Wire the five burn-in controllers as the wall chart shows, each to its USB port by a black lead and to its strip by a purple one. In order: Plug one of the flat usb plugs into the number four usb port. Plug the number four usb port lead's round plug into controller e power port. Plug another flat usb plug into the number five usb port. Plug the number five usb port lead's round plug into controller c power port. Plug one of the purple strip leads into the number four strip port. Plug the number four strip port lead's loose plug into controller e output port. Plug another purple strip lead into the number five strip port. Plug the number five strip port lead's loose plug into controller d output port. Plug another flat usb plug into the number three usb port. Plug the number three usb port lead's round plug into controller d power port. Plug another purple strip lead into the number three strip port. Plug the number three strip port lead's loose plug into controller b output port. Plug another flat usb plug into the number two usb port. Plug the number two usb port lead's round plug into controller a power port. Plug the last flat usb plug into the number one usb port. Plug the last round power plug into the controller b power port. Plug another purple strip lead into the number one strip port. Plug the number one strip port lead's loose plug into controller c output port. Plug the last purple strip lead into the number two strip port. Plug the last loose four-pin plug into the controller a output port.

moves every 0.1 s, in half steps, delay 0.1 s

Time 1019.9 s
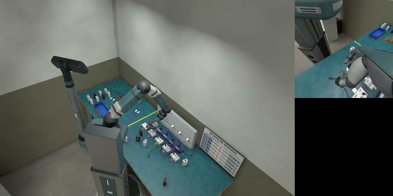C540 R515841543501581441411528536015t517526606i518568607m506543574e493722543

R491466541512486476500
R492472535511488480500
R494480523508490487500
R498488514505494493500
R501494506503498496500
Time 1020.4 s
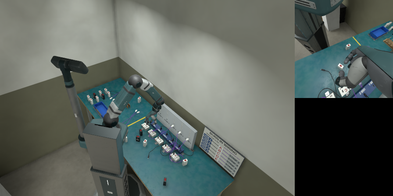C540 R513835552520584449413539530015t517526606i517568607m506543574e481713543

R502498500
hold
hold
hold
hold
B496500500
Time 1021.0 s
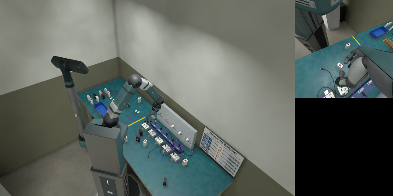C540 R513834552520584449413539530015t517526606i517568607m506543574e481713543

B484500500
B468500498
B454501492
B448501489
B450502491
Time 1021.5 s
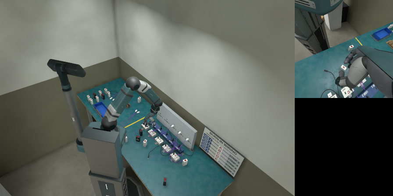C540 R509834539521584449413539529015t517526606i517568607m506543574e477713527

B459502492
B474502494
hold
hold
hold
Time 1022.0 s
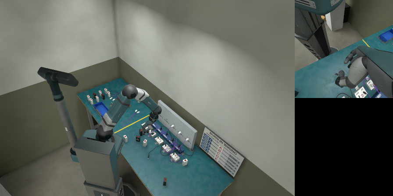C540 R507834523520584449413539530015t517526606i517568607m506543574e475713514

hold
hold
hold
hold
hold
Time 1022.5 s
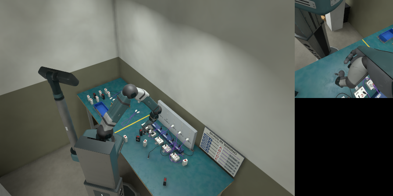C540 R507835524520584449413539530015t517526606i517568607m506543574e475713515

hold
R502510500497500504500 B500500500
R504522503495500507500
R508540503491500515500
R508556503487500520500
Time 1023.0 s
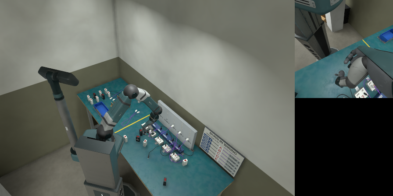C540 R507837524517583447412537529015t517526606i517568607m506543574e480717518

R509572506484500526500
R513582508481500529500
R513588508481500529500
R513590506481500529500
R511590506483500530500
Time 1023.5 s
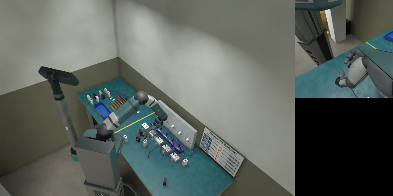C540 R510857525497576435405517525015t517526606i517568607m506543574e497747528

R509590508483500528500
R507588507487500520500
R503586505491500515500
R502584502495500507500
R500582502
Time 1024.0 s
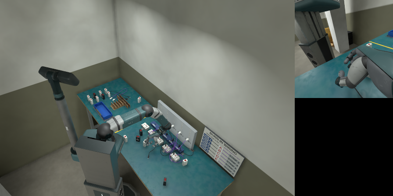C540 R511880526482565426403500524015t517526606i517568607m506543574e503781532

R500574502500498500500
R500562502
R500544502
R500528500
R500514500
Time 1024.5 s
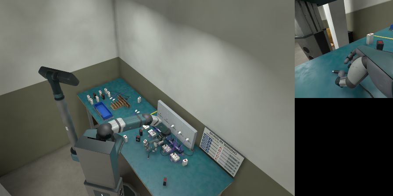C540 R511896526481564425403500524015t517526606i517568607m506543574e501797531

hold
hold
hold
R497502495500500500500
R492506489500502500500
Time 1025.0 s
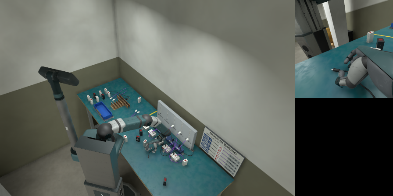C540 R511897526482564426403500524015t517526606i517568607m506543574e501797531

R486512477500504500500
R483518471500504500500
R481520470500504500500
R482520475500504500500
R488522486
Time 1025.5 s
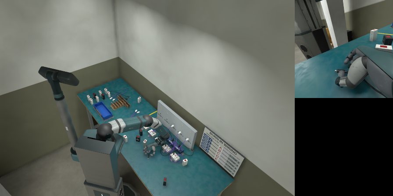C540 R506902519479564426404500528015t517526606i517568607m506543574e503797528

R493522493
R498518498
R500512500
hold
R500504500
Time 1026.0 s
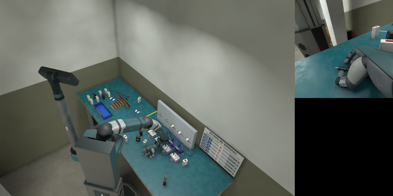C540 R506905518478564427404500528015t517526606i518568607m506543574e503800527

hold
hold
hold
Rt500503501i500497501
Rt500504500i500495500
hold
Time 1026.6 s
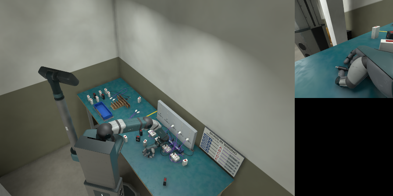C540 R506906518478565427404499528012t518528606i518566608m506543574e503800527

Rt500503500i500495500
Ri501495500
Rt500502500i501495500
Rt499497500i500495500
Ri500495500
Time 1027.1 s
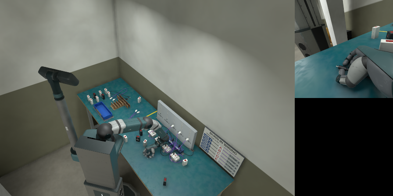C540 R506906518478565427404499528006t518531606i519560608m506543574e503800527

Ri500495500
Ri501495500
Ri501495500
Ri501495499
Ri501495499
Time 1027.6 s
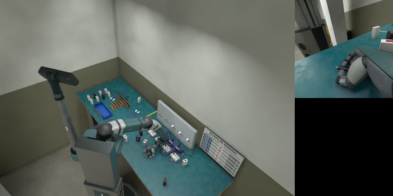C540 R506906518478565427404499528005t518528606i519552608m506543574e503800527

Ri500500499
Rt500502500i500498499m500500499
Rt500505499i500496498m500500497
Rt500506498i501494497
Rt500506498m500500497
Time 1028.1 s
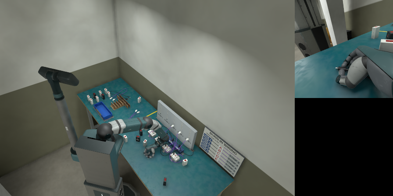C540 R506906518478565427404499528002t518530607i519551608m506544573e503800527

Rt500506497i501493496m500500497
hold
Rm501500497
Rt499505497i502491495m501500497
hold
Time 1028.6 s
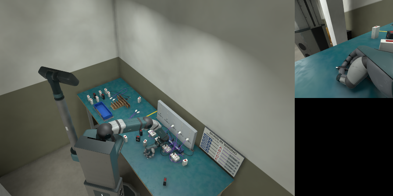C540 R506905518478565427404499528001t519532607i519553609m506545570e503800527

hold
Rt499505496m500500497
R500498500
R498492500
R498482500t499504497m500500497
R500476500t499502498i501492496
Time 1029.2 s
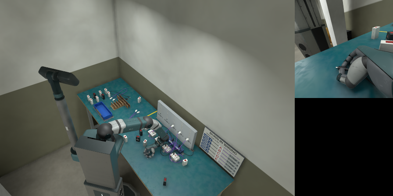C540 R506904518478564427404500528001t518533607i519553609m507545566e503798528

R500472500i501493496
R500472500m500499501
R500480500
Rt500502498m500499502
hold
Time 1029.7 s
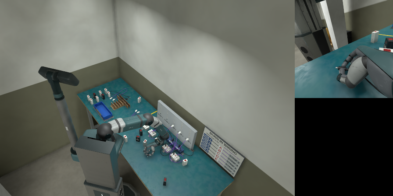C540 R506898519479564427404500528001t518533607i519553610m507544566e504792528

hold
hold
R500492500501500496500t500503497i502492495m500500501
R500480500503500492500t500507495i502489492
R498460498509500485500t501512493i504485489m500500499
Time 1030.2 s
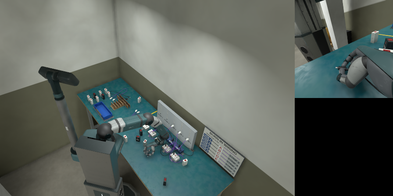C540 R506897519480566427404502528001t518533607i520553609m507544567e504788528

R498444498511500480500t501513492i502484488m500501498
R498430498514500474500t501514491i503482487m500500497
R498422500517500470500t502517489i505480484m500501498
R500426502515502468500t501514491i504482487m500501498
R502434502513504468500t502517489i505480484
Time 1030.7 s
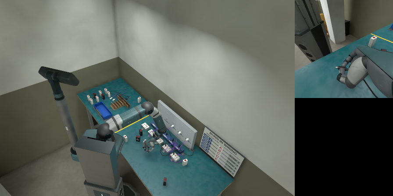C540 R506880519498577437407522530001t518533607i519553610m507545564e501755527

R505450507509508467500t502520487i506478482
R508464511507512469500t502522485i506476479
R512474516507514469500t503524482i507474476
R514476516507516469500t502521485i506477480m500500499
R515478517509518469500t502517488i505480483m500500498
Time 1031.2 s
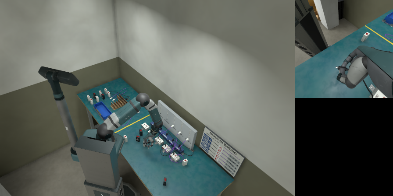C540 R508870523514580442421545542001t518533608i519553610m507545563e494737524

R515480517509518469500t501513491i504483487
R513480518511518471500t501512492
R513480518511518471500
R513478518513518472500
R513478518515518472500
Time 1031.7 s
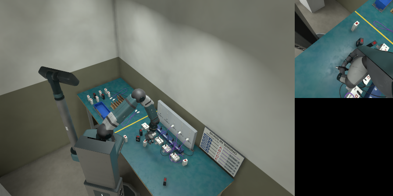C540 R513865528526580446443558558001t518533608i519553610m507545561e487726522

R513480518517520472500m500500501
R513480518517520472500
R513480520518520475500
R515478521518518477500
R517478521520518477500
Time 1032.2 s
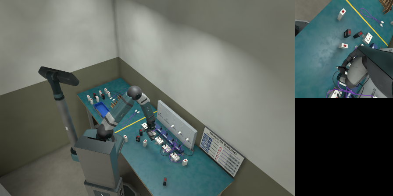C540 R517859533537580452470559575001t518533608i519553610m507545562e480719519

R517478521520520477500
R519478521522520477500
R519476521522518477500
R519476519524518480500
R519478519524518480500
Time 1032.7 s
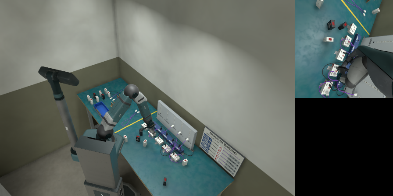C540 R521854538544580460493548587001t518533608i519553610m507545562e477715517

R519478519526518480500
R519478521526518480500t501514491i504482486
R519476521528516480500t501512492i504483488
R519478521527516482500
R519478521527516482500
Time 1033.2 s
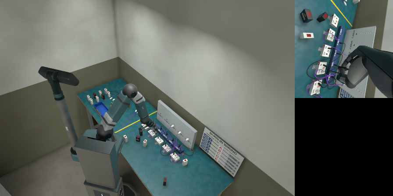C540 R527847545554580472517523596001t518533608i519553610m507545562e474713516

R517478521527514482500
R515480519527512484500
R514484516522510487500t501514491i504482486
R510490512516506490500t501517489i505480484
R507494507511504494500t501513492i504483487
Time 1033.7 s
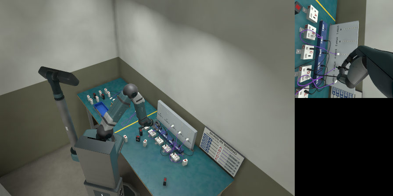C540 R532842550561577483528500596001t518533608i519553610m507545562e475714517

Rt501512492
R500498500
hold
hold
B500500501
B504500509
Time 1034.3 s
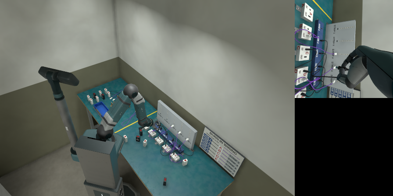C540 R532842550562577484529497596001t518533608i519553610m507545562e476714518

B510500525
B517501543
R499502506 B523501556
B527501564
B528502567
